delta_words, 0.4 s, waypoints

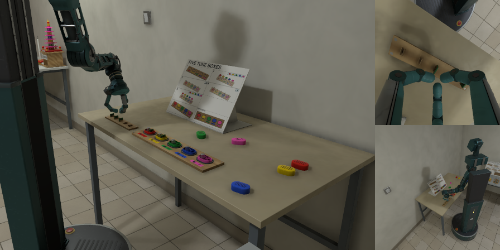R -318 446 1483, 0 100 0, -62 0 78, 13, tips 0 -15 137, 13 7 136, -13 7 136. Base. Camera 495, 0 32 95, 100 0 0

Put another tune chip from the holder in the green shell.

R right 1 down 35 cw 1 open 6t500497500i503502501m497502501 B500500500
